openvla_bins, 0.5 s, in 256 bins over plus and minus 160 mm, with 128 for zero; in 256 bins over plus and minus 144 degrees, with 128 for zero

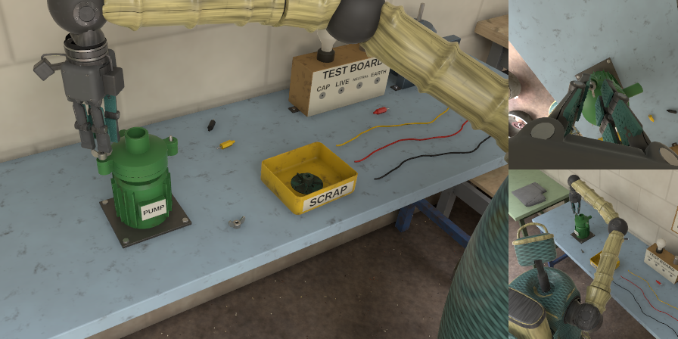R -263 -58 917, -5 79 62, 24 -59 77, 20. Camera 1519, 5 -79 -62

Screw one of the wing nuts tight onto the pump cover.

128 137 135 129 110 114 46
